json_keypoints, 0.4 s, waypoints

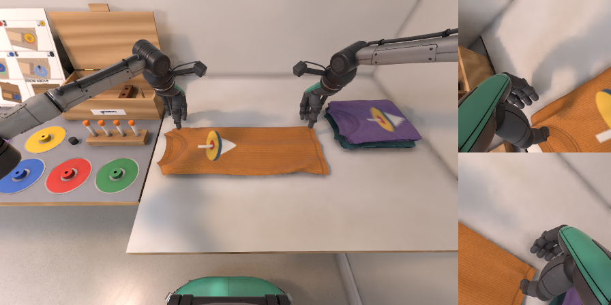R 605 -253 41, -32 0 -95, 95 0 -32, 46, tips 15 16 124, 21 78 125, 4 77 125, -12 78 121, -28 80 109. L 597 152 46, -32 0 -95, -95 -1 32, 46, tips 15 -16 125, 20 -78 125, 4 -77 125, -12 -78 121, -27 -80 110. Base. Head 0 45. Camera 139 0 477, 61 0 -79, 0 -100 0
{"right": {"points": [643.8, -252.9, 154.9, 573.5, -252.8, 52.2, 636.3, -252.6, 30.7], "thumb": [15.1, 16.0, 124.5], "index": [20.9, 77.5, 125.2], "middle": [4.0, 77.3, 125.2], "ring": [-12.4, 78.1, 121.4], "little": [-27.5, 80.0, 108.9]}, "left": {"points": [635.2, 152.6, 159.6, 565.1, 152.0, 56.6, 627.9, 152.5, 35.3], "thumb": [15.1, -16.1, 124.5], "index": [20.5, -77.5, 125.1], "middle": [3.7, -77.4, 125.1], "ring": [-12.3, -77.8, 121.3], "little": [-27.2, -79.8, 109.6]}, "base": [0.0, 0.0, 0.000], "head": [-0.001, 0.780]}

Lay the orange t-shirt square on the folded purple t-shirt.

{"right": {"points": [608.4, -248.5, 215.1, 554.6, -246.9, 102.8, 619.9, -249.7, 91.1], "thumb": [15.1, 15.9, 124.2], "index": [21.0, 77.7, 125.2], "middle": [4.0, 78.1, 125.4], "ring": [-12.4, 78.2, 121.4], "little": [-27.2, 79.4, 108.8]}, "left": {"points": [625.9, 144.8, 210.1, 572.6, 151.8, 97.8, 637.1, 141.3, 86.2], "thumb": [15.1, -16.2, 124.5], "index": [21.4, -77.5, 125.1], "middle": [3.7, -78.1, 124.9], "ring": [-12.2, -77.9, 121.3], "little": [-27.1, -79.8, 109.6]}, "base": [0.0, -0.1, 0.000], "head": [-0.003, 0.779]}
